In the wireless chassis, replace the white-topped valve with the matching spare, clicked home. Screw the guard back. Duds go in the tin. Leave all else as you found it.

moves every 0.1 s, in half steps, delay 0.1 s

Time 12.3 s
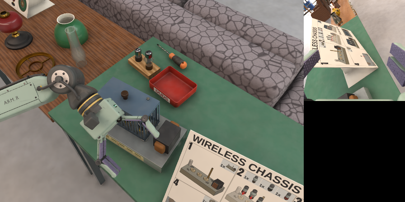C554 R489639311568542440427549452120e366640319

B517507500
B527511500
B536515500
B544518500
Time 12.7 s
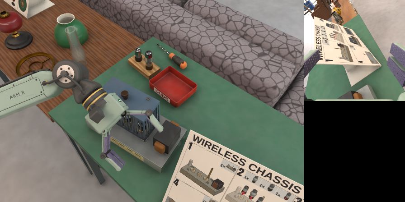C554 R494639318568542440427549452120e372640328

B552522500
B558524500
B562526500
B564527500
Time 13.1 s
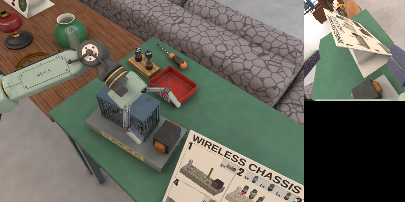C554 R507639338568542440427549452120e386640348

B566528499
B566528499
B563526500
B559524500
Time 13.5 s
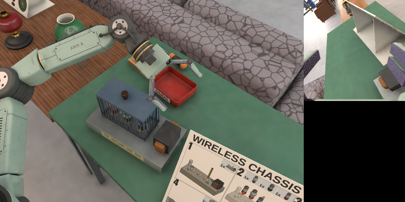C554 R523639362568542440427549452120e402640373

B554522500
B547520500
B540517500
B531513500
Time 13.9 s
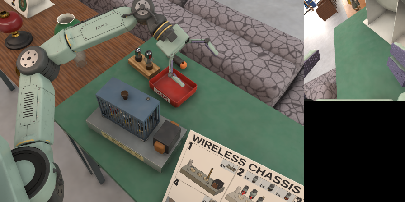C554 R536639382568542440427549452120e414640391

B521509500
B511505500
hold
hold
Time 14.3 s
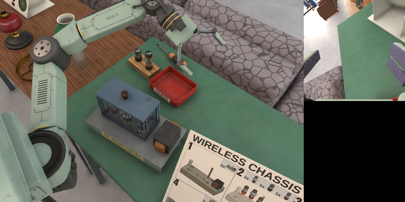C554 R541639389567542440427549452120e417640397

hold
hold
hold
hold
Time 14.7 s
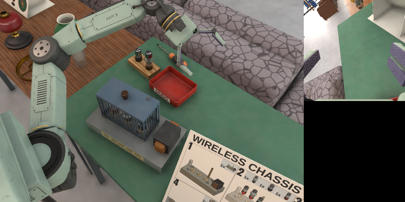C554 R540639388568542440427549452120e417640396

R500502502502500502489
R498512514505498509500e508498501
R495524530511496518464e518502503
R490544551521494530500e528498503
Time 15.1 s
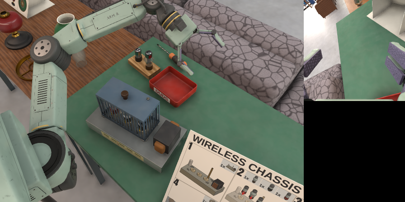C554 R540642391565549442424546453107e419640397

R487558567528492539460e538488500
R485570581535488548466e547468496
R484574587538486551469e551448488
R480578594542484554500e557452487
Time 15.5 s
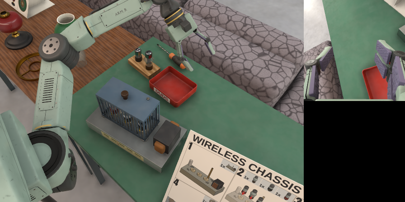C554 R537655407549578461416531456071e428635396

R480576594542484552500e560472490
R480578594544482552500e565474488
R481574592544482550500e567472485
R481574592546482550500e570478481
